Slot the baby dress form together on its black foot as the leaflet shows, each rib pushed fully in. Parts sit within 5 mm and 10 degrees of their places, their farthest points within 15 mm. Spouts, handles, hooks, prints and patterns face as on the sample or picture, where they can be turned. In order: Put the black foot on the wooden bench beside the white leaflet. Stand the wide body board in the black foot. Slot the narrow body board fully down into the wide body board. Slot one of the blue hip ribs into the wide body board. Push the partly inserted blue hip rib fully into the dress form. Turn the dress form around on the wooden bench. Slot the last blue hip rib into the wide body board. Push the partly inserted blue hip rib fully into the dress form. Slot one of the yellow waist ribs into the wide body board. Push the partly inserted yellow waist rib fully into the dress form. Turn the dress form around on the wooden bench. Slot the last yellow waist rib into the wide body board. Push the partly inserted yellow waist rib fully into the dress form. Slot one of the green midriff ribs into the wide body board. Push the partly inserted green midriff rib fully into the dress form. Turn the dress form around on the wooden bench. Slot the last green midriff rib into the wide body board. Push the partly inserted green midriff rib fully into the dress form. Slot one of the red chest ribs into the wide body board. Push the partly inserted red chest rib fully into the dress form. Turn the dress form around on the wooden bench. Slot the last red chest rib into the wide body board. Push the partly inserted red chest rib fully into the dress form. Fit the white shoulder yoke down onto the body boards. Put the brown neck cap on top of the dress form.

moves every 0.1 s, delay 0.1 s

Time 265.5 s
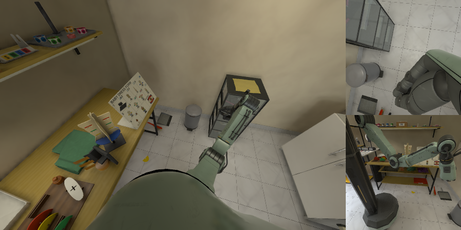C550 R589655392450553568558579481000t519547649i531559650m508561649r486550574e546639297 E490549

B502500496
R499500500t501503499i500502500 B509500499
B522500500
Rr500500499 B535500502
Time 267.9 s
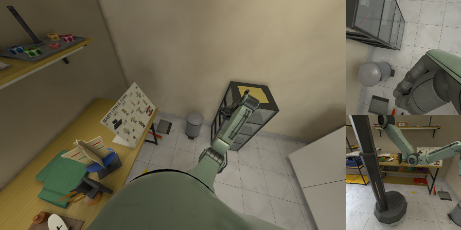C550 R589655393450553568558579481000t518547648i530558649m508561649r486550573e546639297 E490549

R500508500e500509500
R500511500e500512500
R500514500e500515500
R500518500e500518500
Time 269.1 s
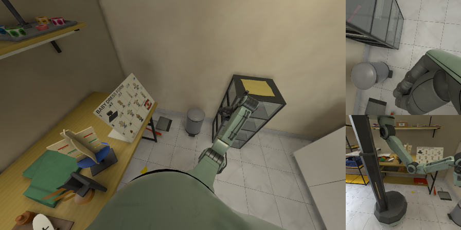C550 R589656393450553568558579481000t519547648i530558649m508561649r486550573e546639297 E490549

R500520500e500521500
R500521500e500521500
R500522500e500521500
R500520500e500521500
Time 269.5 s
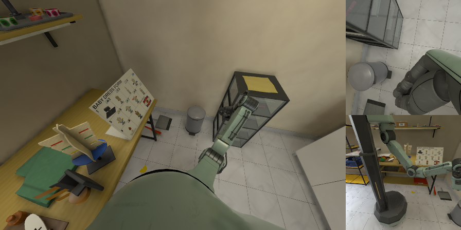C550 R589657393450553568558579481000t519547648i530558649m508561649r486550573e546638297 E490549

R499520500e500521500
R500520500i501503500e500521500
R500522500e500521500
R500521500e500521500
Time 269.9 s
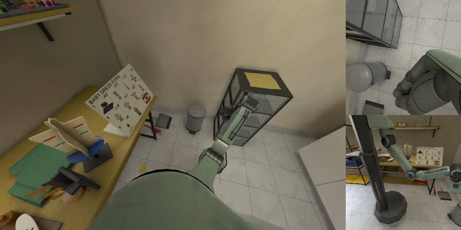C550 R589656393450553568558579481000t519547648i530558649m508561649r486550573e546639297 E490549

R500521499e500521500
R500520499e500521500
R500520500e500521500
R499521500e500521500
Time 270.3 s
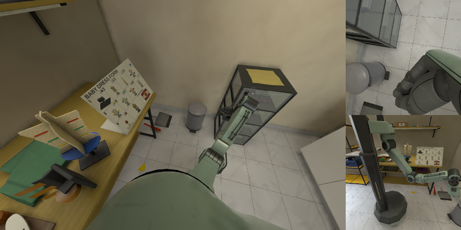C550 R589656392450553568558579481000t519547648i530558649m508561649r486550573e546639297 E490549

R499521500e500521500
R500520500e500520500
R500519500e500519500
R500519500e500519500
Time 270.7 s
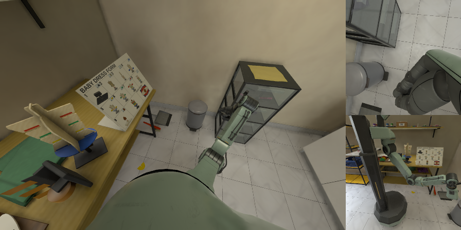C550 R589657392450553568558579481000t519547648i530558649m508561649r486550573e546639297 E490549

R500520500e500520500
R500520500e500520500
R500520500e500520500
R500519500t501504499e500520500
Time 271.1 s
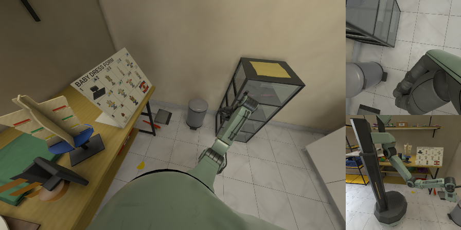C550 R589657393450553568558579481000t519547648i530558649m508561649r486550573e546639297 E490549

R500519500e500520500
R500519500e500520500
R500521500e500520500
R500520500e500520500
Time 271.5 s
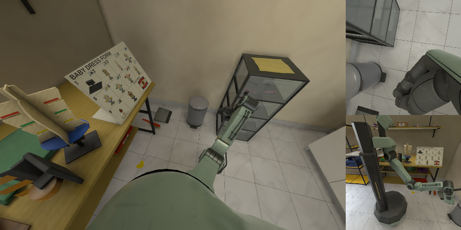C550 R589657393450553568558579481000t519547648i530558649m508561649r486550573e546639297 E490549

R500520500e500520500
R500519500e500520500
R499520500e500520500
R499519500e500520500
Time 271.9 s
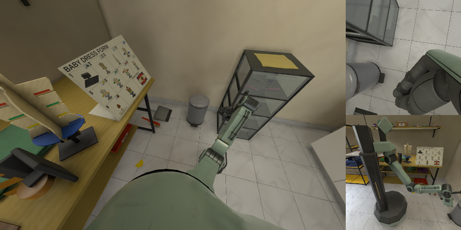C550 R589656393450553568558579481000t519547648i530558649m508561649r486550573e546639297 E490549

R500520500e500520500
R500520500t501503499e500520500
R500517500e501519500
R500514500e501518501
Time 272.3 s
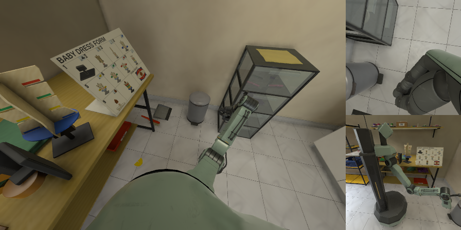C550 R589656393450553568558579481000t519547648i530558649m508561649r486550573e546639297 E490549

R500510500e501514501
R500507500e501509500
R500504500
hold
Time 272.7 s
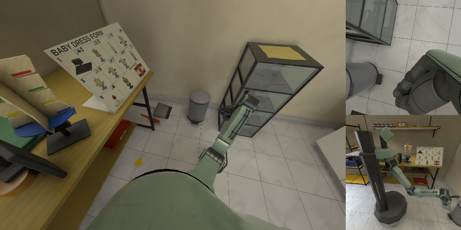C550 R589655393450553568558579481000t519547648i530558649m508561649r486550573e546639297 E490549

hold
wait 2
R500503500e500503500
R500507500e500508500
R500512500e500513500
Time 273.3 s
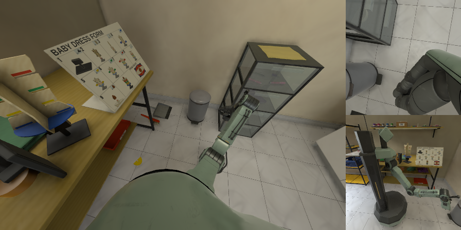C550 R589655393450553568558579481000t519547648i530558649m508561649r486550573e546639297 E490549

R500517500e500517500
R500522500e499520499
R500526500e499522498
R500525500e499522499
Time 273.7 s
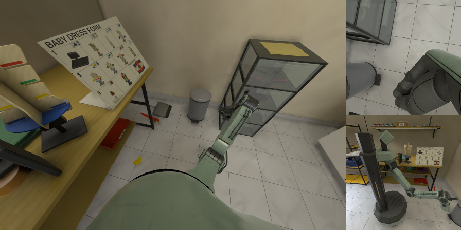C550 R589656393450553568558579481000t519547648i530558649m508561649r486550573e546639297 E490549

R500522500e500521500
R500519500e500521500
R500520500e500521500
R500521500e500521500
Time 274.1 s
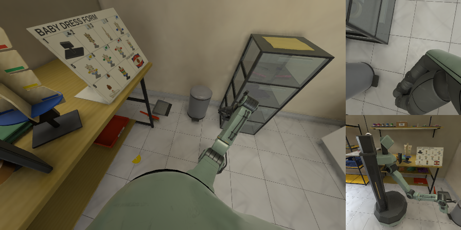C550 R589656393450553568558579481000t519547648i530558649m508561649r486550573e546640297 E490549

R499521500e500521500
R499520499e500521500
R500520500e500521500
R500521500e500521500
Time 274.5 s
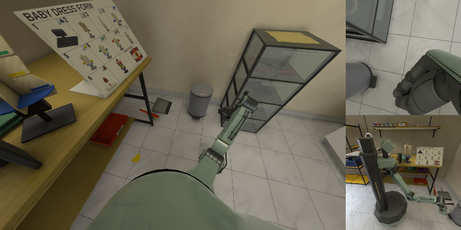C550 R589656392450553568558579481000t519547648i530558649m508561649r486550573e546640297 E490549

R500521500e500521500
R500520500e500521500
R500521500e500521500
R500520500e500520500
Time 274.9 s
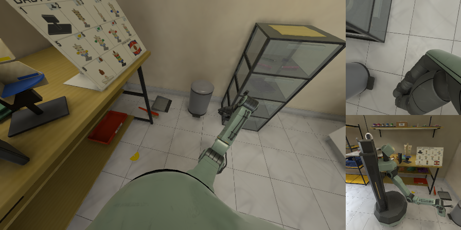C550 R589656393450553568558579481000t519547648i530558649m508561649r486550573e546640297 E490549

R500520500e500520500
R500520500e500520500
R500520500e500520500
R500518500e500520500
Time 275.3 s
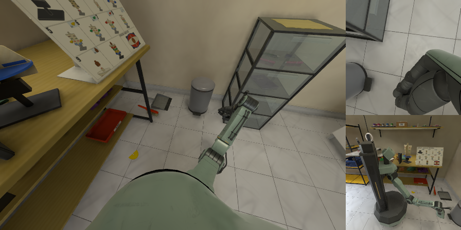C550 R589657393450553568558579481000t519547648i530558649m508561649r486550573e546640297 E490549

R500515500e501519501
R500510500e501515501
R500505500
hold
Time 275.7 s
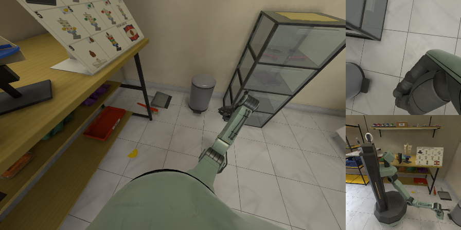C550 R589654393450553569558579481000t519547648i530558649m508561649r486550573e546639297 E490549

hold
hold
hold
R491505499501496498500
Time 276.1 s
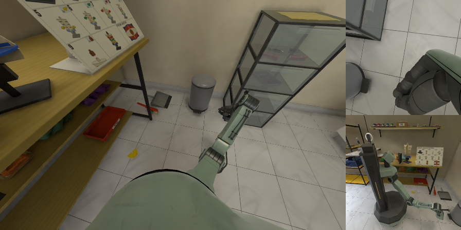C550 R589655393450553568558579481000t519547648i530558649m508561649r486550573e546639297 E490549

R481510498502491497500t501498500i501507502m500505501r500500501
R473514497503488495500t500481501i503525503m501517502r500499503
R468516496503485494500t501471501i504542502m500537501r500499506
R464517496504483493500t500467500i501535500m500531500
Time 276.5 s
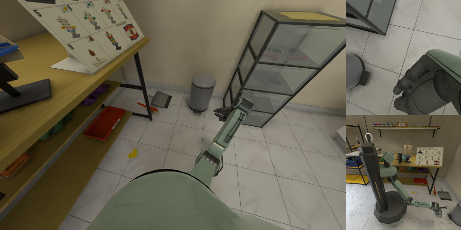C550 R576661391441555559567574498042t519525649i533588653m509586651r486548578e540645294 E490549

R462518496504483493500i498518498m499520499
R462518495504483493500i497509498m499511499
R461518495504482493500r500500501
R462518495504483493500m500504500
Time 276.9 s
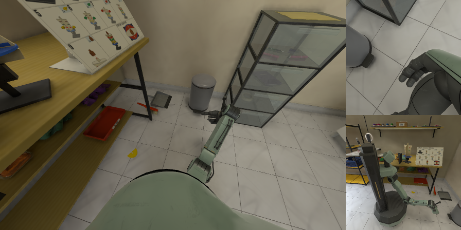C550 R561668388435559548573566518072t519510649i531601650m508602650r486548579e530653288 E490549

R461518495504483494500
R461518495504483494500
R461517495504483493500
R461517494504483493500
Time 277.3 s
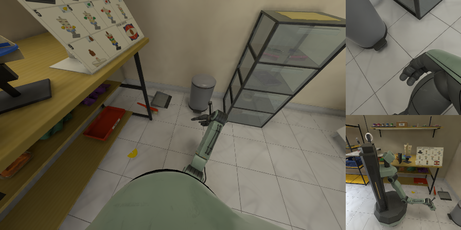C550 R543676386431563534572557541074t519509648i531603650m508603650r486548580e522658281 E490549

R461518494504483493500
R461517494505483493500
R460517494505483494500
R460517494504483494500
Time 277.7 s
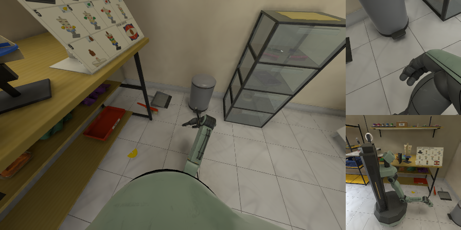C550 R526684382431569520564546562074t519509648i531603650m508603650r486548580e514662275 E490549

R460517493504483493500
R460517493505483493500
R460517493505483493500
R461517493504483493500
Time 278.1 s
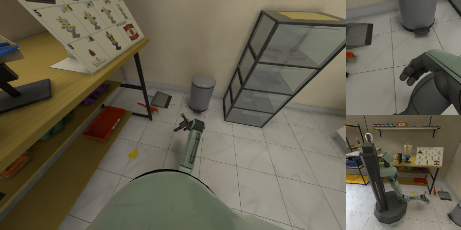C550 R508692379435576507550534580074t519509648i531603650m508603650r486548580e508665269 E490549

R460517492504483494500
R460516492505483494500
R460516491505484493500
R460516492505484493500
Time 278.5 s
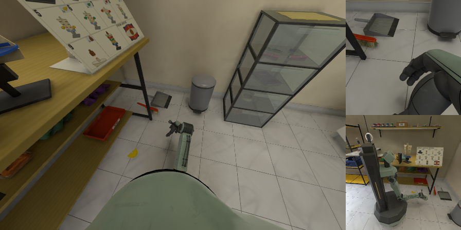C550 R491700375444583497530524592074t519509648i531603650m508603650r486548580e503666264 E490549

R460517491505483494500
R460517491505483494500
R461516491505483494500
R461516491506483494500
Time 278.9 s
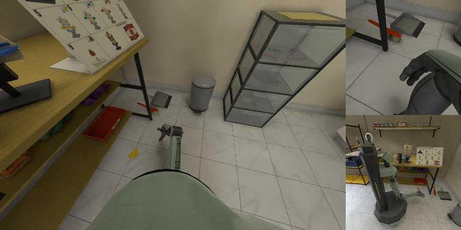C550 R474707370455588490507515599074t519509648i531603650m508603650r486548580e500667261 E490549

R461517490506484494500
R461516490505484494500
R460516490505483494500
R461516490506483493500
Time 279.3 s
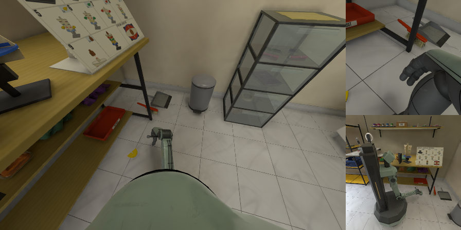C550 R457715366467593487483508598074t519509648i531603650m508603650r486548580e497667259 E490549

R461517490506484493500
R461517489505484494500
R462517489505483494500
R462517489506483494500
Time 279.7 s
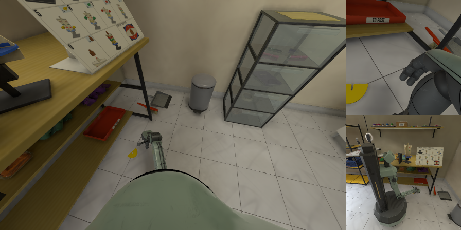C550 R440723361481597488459503591074t519509648i531603650m508603650r486548580e494667260 E490549

R462518488506483495500
R462519488506483495500
R463521489506484494500
R465523489506484494500
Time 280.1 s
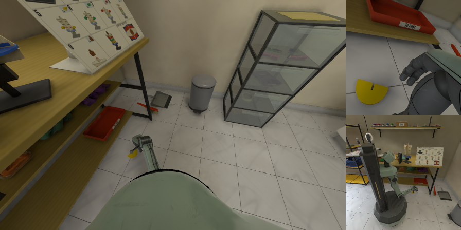C550 R422733356494600495434500576074t519509648i531603650m508603650r486548580e489666263 E490549

R467526489506485495500
R474525491504488497500
R483523494503492498500
R492513498
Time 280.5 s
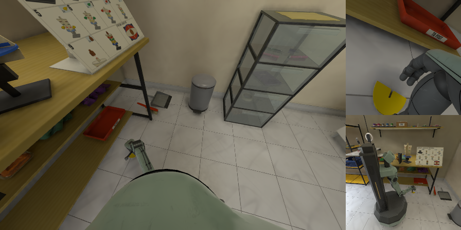C550 R413742353500600500423500564074t519509648i531603650m508603650r486548580e484665267 E490549

hold
hold
R500500500500500500500
hold
R500502500
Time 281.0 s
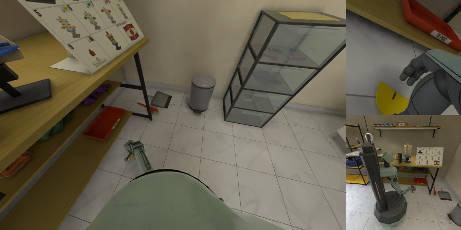C550 R412744352500600500423500564074t519509648i531603650m508603650r486548580e484665267 E490549

R501507500
R501510500
R501512500
R500511500
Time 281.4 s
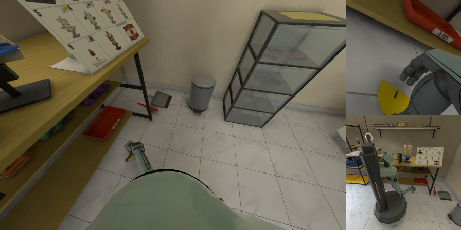C550 R413747352500600500423500564074t519509648i531603650m508603650r486548580e483664268 E490549

R500510500500500501500
R500506500
hold
hold
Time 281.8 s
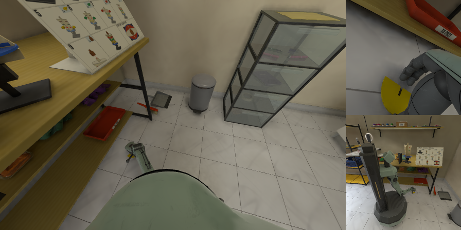C550 R413750352499600500423499564074t519509648i531603650m508603650r486548580e483664269 E490549

hold
hold
hold
R501500500
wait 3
R500501500
R500502500
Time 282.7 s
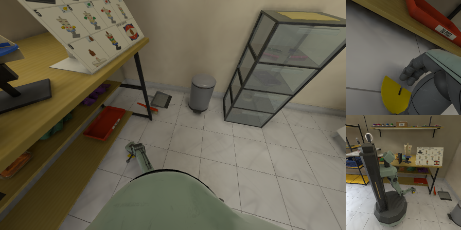C550 R413750352499600500423499564074t519509648i531603650m508603650r486548580e483664268 E490549

R500502500
hold
hold
hold
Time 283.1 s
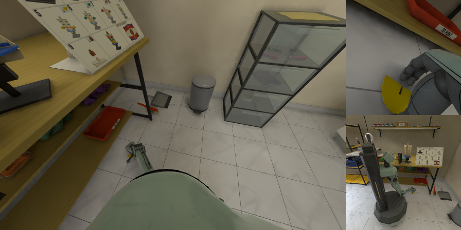C550 R413751352499600500423499564074t519509648i531603650m508603650r486548580e483664269 E490549

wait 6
Rt500505500i500498500m500496500
Rt500506500i500496500m500495500
Rt500506500i500496500m500495500
Rt500505500i500496500m500495500
Rt500504500i500496500m500495500
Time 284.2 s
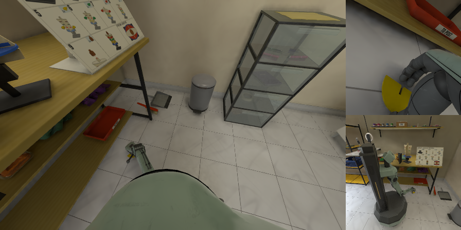C550 R413751352499600500423499564063t519516649i530599650m508597650r486548580e483664269 E490549

Rt500504500i500495500m500495500
Rt500503500i500495500m500495500
Rt500503500i500495500m500495500
Rt500504500i500494500m500495500
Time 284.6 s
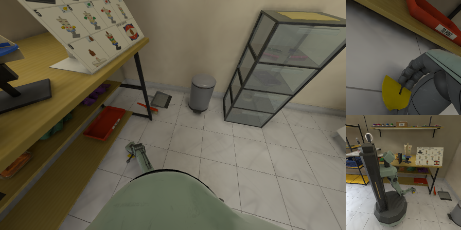C550 R413751352499600500423499564053t519519649i530593650m508591650r486548580e483664269 E490549

Ri500494500m500499500
Rt500498500i500494500
Ri500494500
Ri500494500
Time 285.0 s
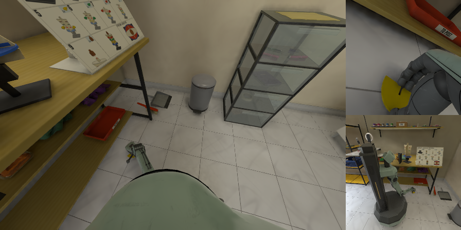C550 R413751352499600500423499564049t519520649i531586650m508590650r486548580e483664269 E490549

Ri500494500
Ri500493499
Ri500493499
Ri500497500
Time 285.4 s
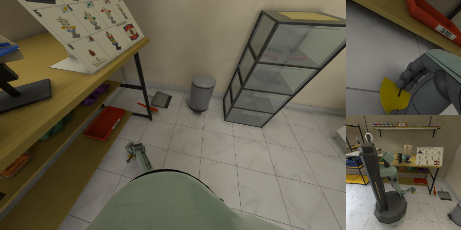C550 R413751352499600500423499564047t519518649i531579650m508590650r486548580e483664269 E490549

Rt501505500i500499500m500497499r500500499
Rt501509499i500498499m500496499r500500497
Rt501513499i499496499m500494499r500500496
Rt501511499
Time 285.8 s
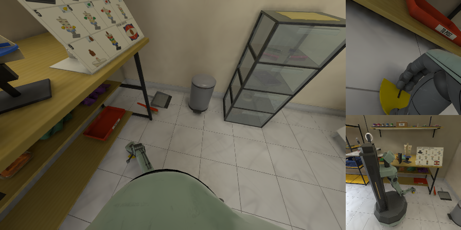C550 R413751352499600500423499564042t519521648i531579650m508586649r486549577e483664269 E490549

Rr500500497
Rr500500497
Rr500500497
Rr500501497
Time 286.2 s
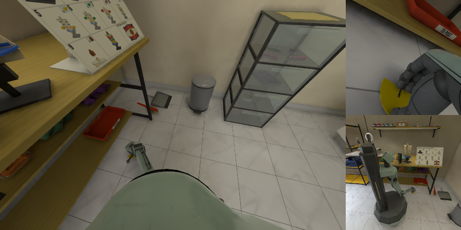C550 R413751352499600500423499564040t518522649i531579650m508584649r486549573e483664269 E490549

R500501500t502507499i500497499m500501500r500500498
R500499500t501499500i500507500m500508500r500500502
Rt501490500i500516500m500516501r500499507
Rt501486500i500517500m500516500
Ri500517499m500511500r500500505
